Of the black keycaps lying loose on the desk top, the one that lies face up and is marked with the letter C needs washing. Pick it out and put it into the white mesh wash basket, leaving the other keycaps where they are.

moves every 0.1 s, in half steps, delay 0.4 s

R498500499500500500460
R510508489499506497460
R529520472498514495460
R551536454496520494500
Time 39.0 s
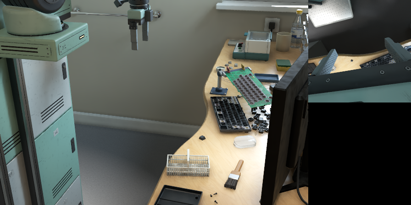C524 R487600597500600500529500596110e467472551

R567548439497522492460
R573556431497524492466
R574560429497524492500
R574560429495522493500
R570560432495522493500
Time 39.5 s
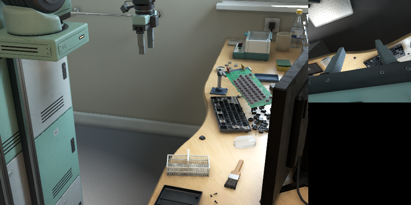C524 R494605590503600498539500592056e469474552

R570564432495522493500
R569566435496522494500
R567568435495522493500
R566570436495522493500
R561572443495522493500
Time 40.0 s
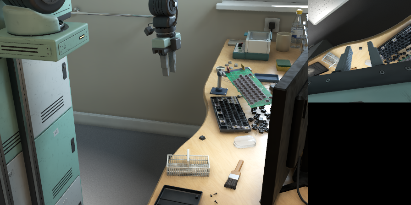C524 R513621572509599493557500582036e479484553

R555572446495522493500
R543562456496518494500
R531550468497512496500
R519530483
R506512492
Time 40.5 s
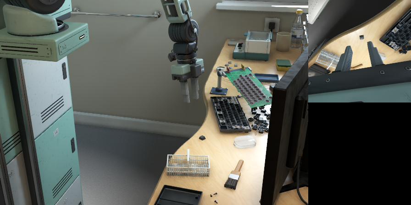C524 R531640556512598487572501569036e491501553

hold
R497498501
hold
hold
hold
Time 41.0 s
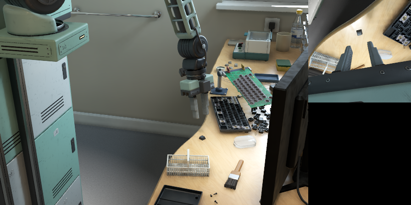C524 R537649550513598484577500563036e496513552

R497498501
hold
R497498501
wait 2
R505522494
R511548487
R510566485
R507566490501498498500
R503558495
R501548498
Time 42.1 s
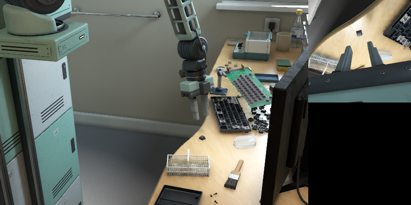C524 R537652550513598484577500564036e497514552

R500532500
R500524500
R498512499
hold
hold
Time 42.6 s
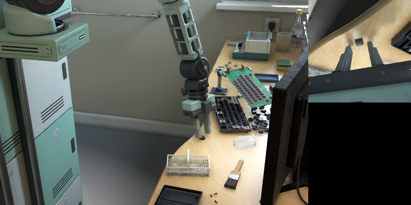C524 R539667548513598484577500564036e500529551

R498500499500500500476
hold
hold
hold
hold
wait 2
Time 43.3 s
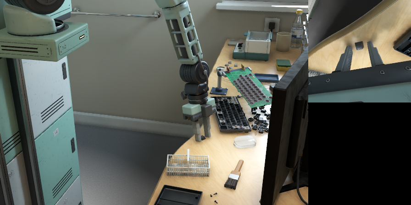C524 R539669548513598484577500564035e500533551

R499500502500500500494
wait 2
R499476502500496500500
R500452500500490500500
R502424496500484500500
R498416486500478500500
R492428456500472500500
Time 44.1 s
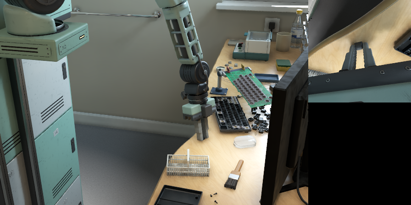C524 R539669548513598484577500564016e500533551

R484458423500472500500
R481482400500474500500
R481496396500474500500
R480504395498472499500
R480504397498472499500e528506460
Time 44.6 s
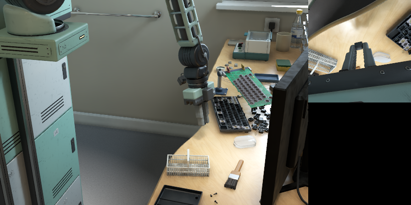C524 R538653544516598487565500576016e500515548

R481504402500472500500e527510462
R483504410500472500500
R486504431500474500500
R489502453500476500500
R494500475500484500500
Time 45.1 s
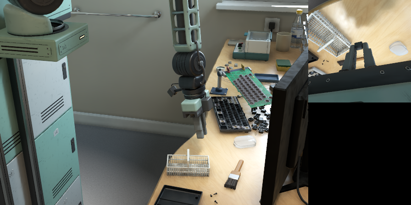C524 R534651518519598491545500589016e508511537

R495498491
R498498499
hold
hold
hold
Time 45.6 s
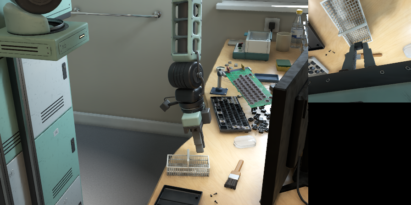C524 R531652502520598495524499597016e513514530

R497514501
R496532500
R496548500
R497552501
R497548501
R497542501e498548508
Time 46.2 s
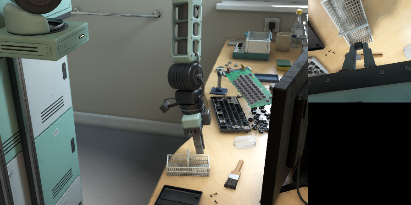C524 R531654502520598495524500597016e513515530

R498528499
R498518499
R500506500
hold
hold
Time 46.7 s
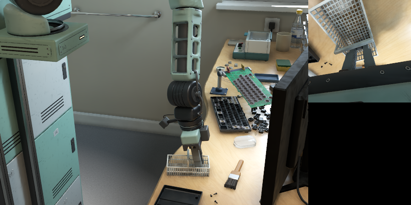C524 R530667502520598495524500597016e514527531

hold
R497498501500498500510
R497498501500498500509
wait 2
R500488500
R500468500
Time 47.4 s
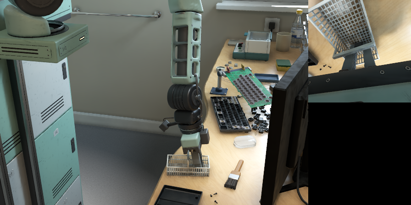C524 R530668501520598495524500597016e514530531

R500444500
R498424499
R498414499
R497412501e486412491
R499422502e484422497
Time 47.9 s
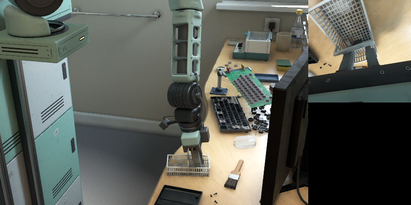C524 R530666501520598496523500597025e514527531

R499432502e485432490
R497456501
hold
R500494500
hold
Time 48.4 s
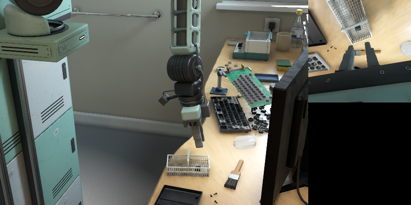C524 R530645501520598496523500597025e511506529

hold
R497500501
hold
hold
hold
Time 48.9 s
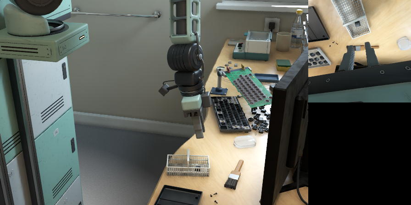C524 R530640501520598496523500597025e510500527

hold
hold
hold
hold
hold
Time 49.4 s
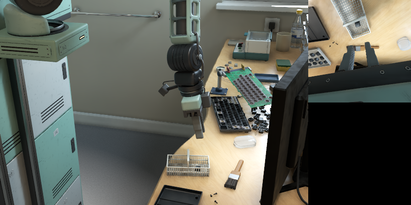C524 R530640501520598496523500597025e510501528

hold
hold
hold
hold
hold
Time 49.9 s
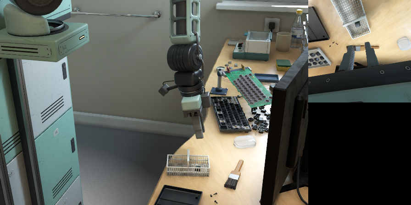C524 R530640501520598496523500597025e510501528

done
